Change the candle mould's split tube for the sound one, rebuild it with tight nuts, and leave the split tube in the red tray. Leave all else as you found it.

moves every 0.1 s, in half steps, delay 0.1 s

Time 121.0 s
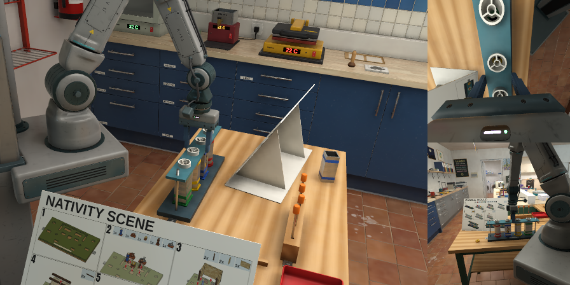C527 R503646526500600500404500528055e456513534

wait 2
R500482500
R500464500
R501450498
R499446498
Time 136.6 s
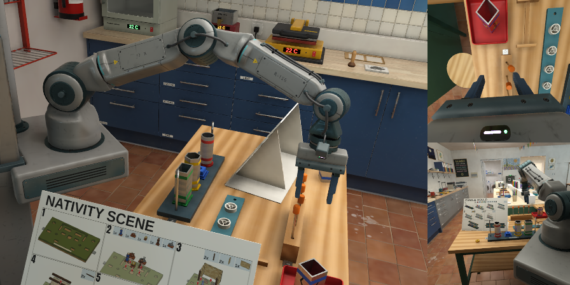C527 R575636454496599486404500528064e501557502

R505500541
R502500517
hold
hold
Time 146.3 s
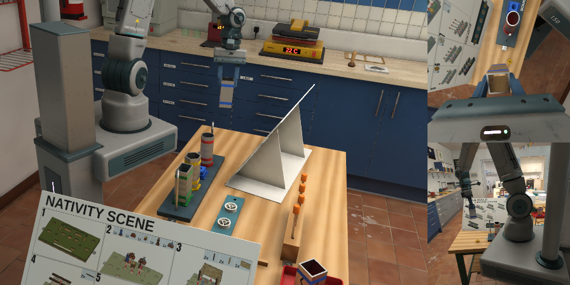C527 R526617592500599485400500500044e461506572

R498498493 B447503450
B441503446
R499498498 B439503445
B442503447
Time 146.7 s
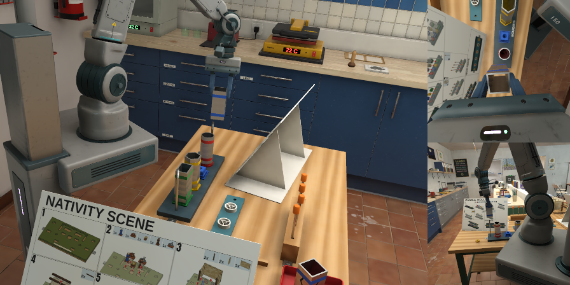C527 R516616557497599486401500517044e448506547

B449503453
B460502464
B474501479
R503500505 B489501493
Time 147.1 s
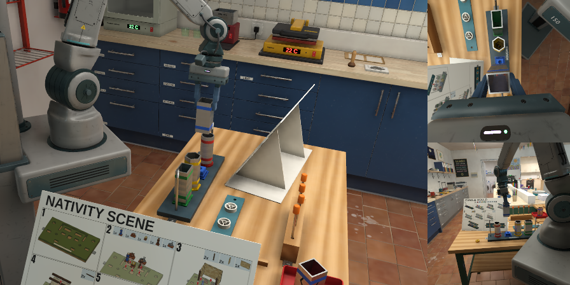C527 R506616535496599487404500528044e440506534

R502500507
hold
hold
R499498498
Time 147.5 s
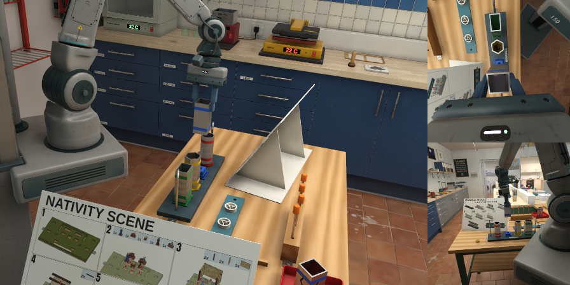C527 R505616535496599486404500528044e438506532

hold
hold
R500522500 B500500500
R500548500
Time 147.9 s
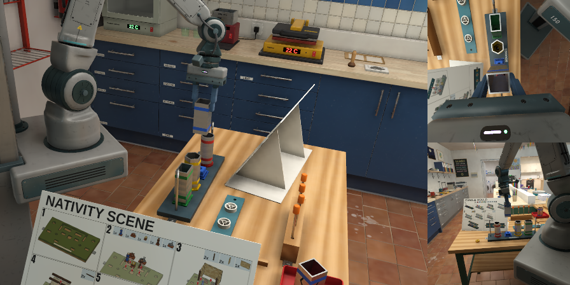C527 R506617534496599487404500528044e438506532

R501576502
R501592502
R500594500
R500584500
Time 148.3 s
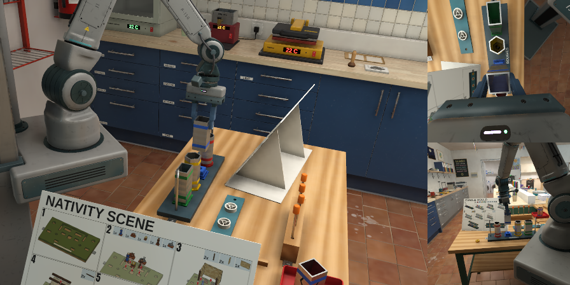C527 R506634535496599486404500528044e446510540

R500560500
R500538500
R500518500
hold
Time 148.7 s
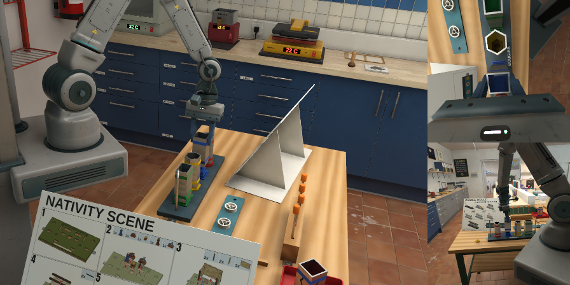C527 R506645535496599486404500528044e455516545

hold
hold
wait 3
R500508500
R498516499
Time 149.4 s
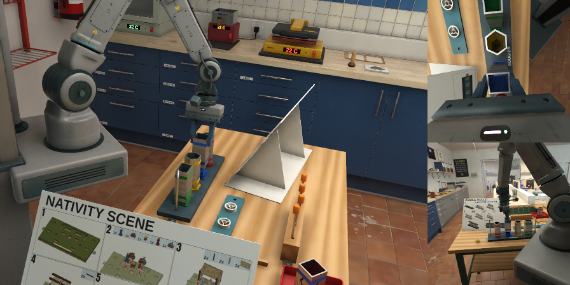C527 R506646535496599487404500528044e455517545

R498520499
R499518502
R499518502
R500516500
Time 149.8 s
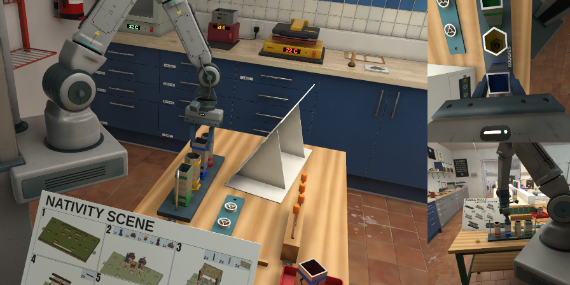C527 R505651535496599486404500528044e459519547

R501516498
R500516500
hold
hold
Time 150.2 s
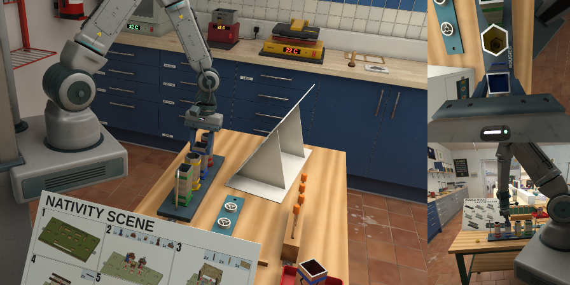C527 R505653535496599486404500528044e461521548

R500504500500498500514
hold
R500504500500500500500
hold
hold
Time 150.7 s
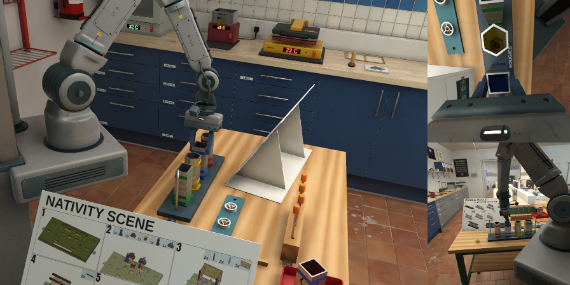C527 R505653535496599486404500528045e461521548

hold
R500496500
R500476500
R500454500
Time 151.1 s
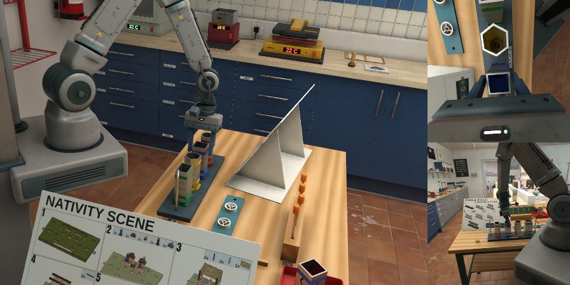C527 R505653535496599486404500528058e461521548

R501442496
R503444488500500500518
R510460463502500499500
R516480434
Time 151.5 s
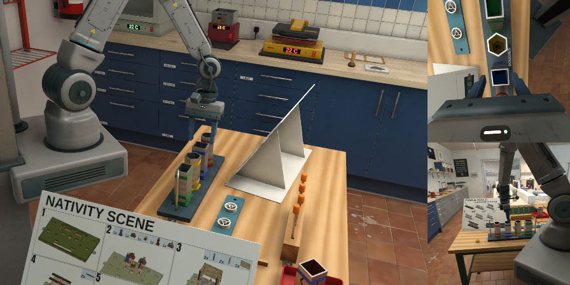C527 R506642533496599487404500528072e454515544

R521494408504500499500
R525502399504500499500
R525506395504500499500
R525508395504500499500
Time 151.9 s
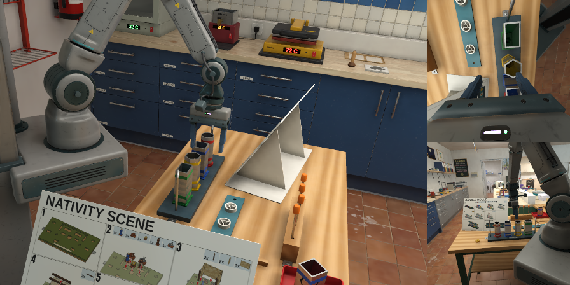C527 R511641511497599490404500528076e459514532

R525508395505500497500
R525510395505500497500
R524522399504500499500
R524540405504500499500
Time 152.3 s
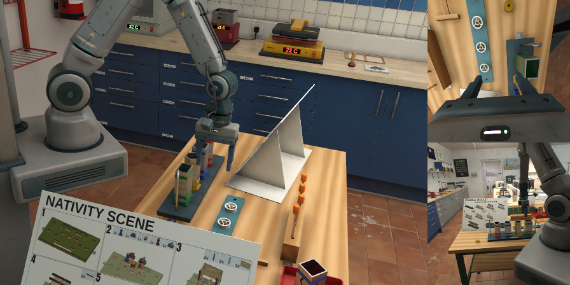C527 R516643492498600494404500528076e465516523

R521560417505500497500e557540428
R517572424505500497500
R515578431505500497500
R516576440
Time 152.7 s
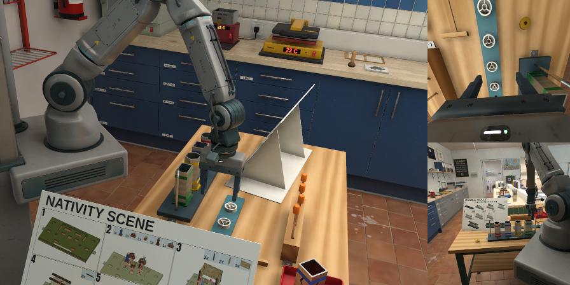C527 R520656474499600498404500527076e477525509

R513560454502502499500
R507540467502502499500
R503520482
hold
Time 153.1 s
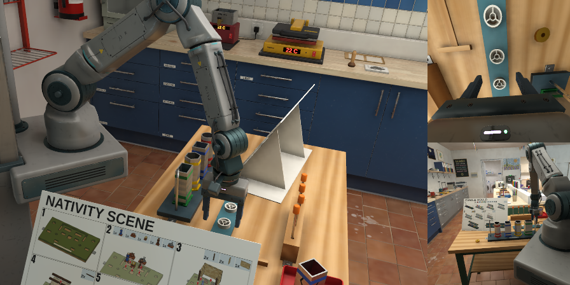C527 R522668465500600500404500528076e486534498

hold
hold
hold
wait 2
R500520500
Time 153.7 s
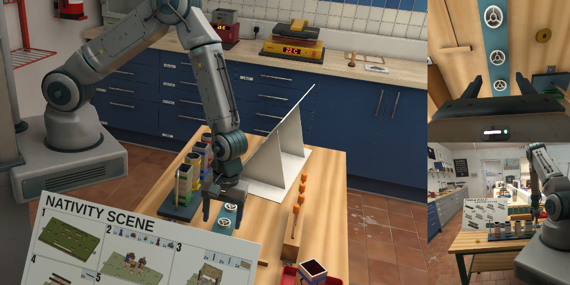C527 R522668465500600500404500528076e486535497

R500540500
R500548500
R500542500
R500524500
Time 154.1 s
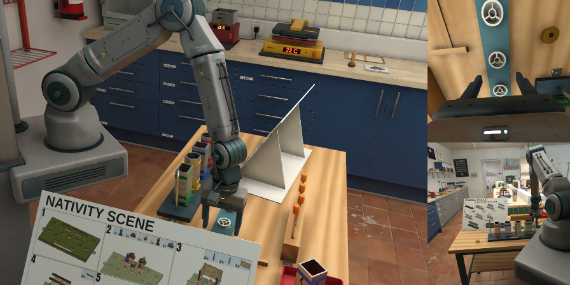C527 R522674465500600500404500528076e489539495

R501508498
hold
R498500499500498500469
hold
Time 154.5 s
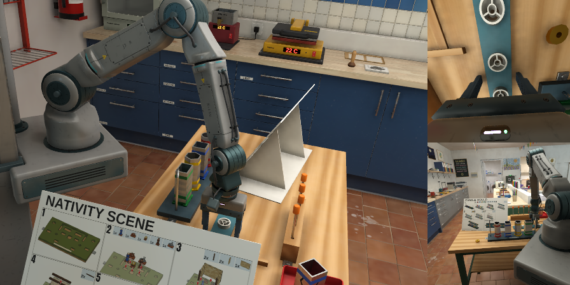C527 R522678465500600500404500528076e490542494

hold
hold
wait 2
R499480502
R497460503
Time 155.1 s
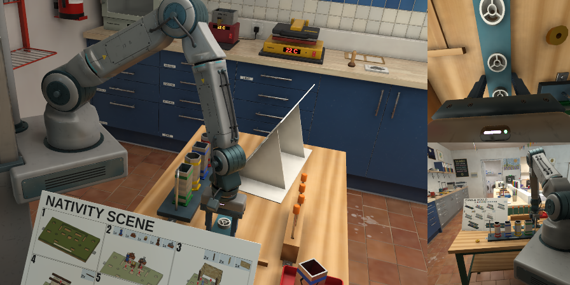C527 R522678465500600500404500528055e490541494

R496448505
R494444507
R494444509
R492446508
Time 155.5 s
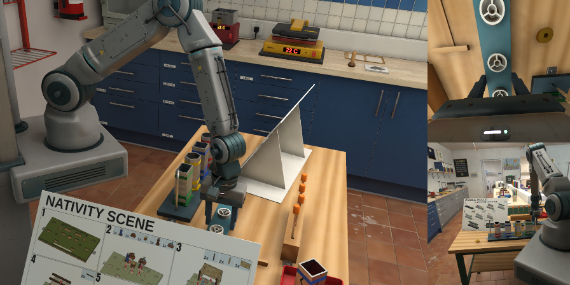C527 R521669466500600500404500527055e486535497

R489448509
R489448511
R489448511
R489448511
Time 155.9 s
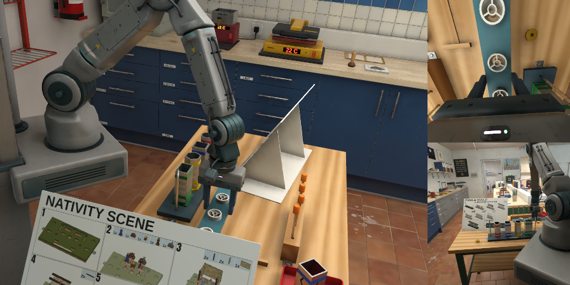C527 R519658468500600500404500527055e480527502

R486450515
R485450519
R479456525
R473464532
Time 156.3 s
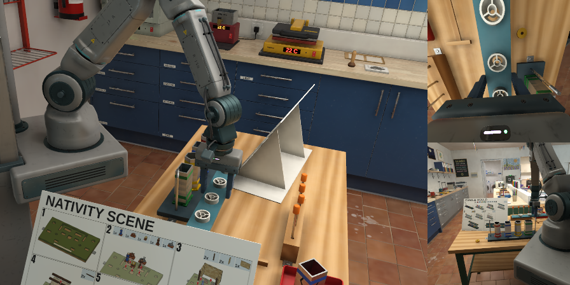C527 R516646472500600500404500527056e470519507

R471470540
R475476545
R481476549
R484476550
